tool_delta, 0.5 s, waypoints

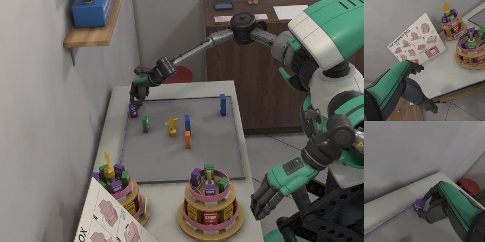R -235 947 1497, -33 91 -23, -56 0 83, 11, tips 16 28 124, 15 65 125, 6 44 74, -10 40 66, -21 39 60. L 178 749 740, 0 100 0, 99 0 14, 96, tips 15 12 123, 21 -106 124, 4 -106 125, -13 -107 122, -28 -104 102. Base. Camera 1009, -3 57 82, 100 6 0

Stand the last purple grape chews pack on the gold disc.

R500501500500500500491t503505500i503491497m500500499l500500500 L500500500 B500500500
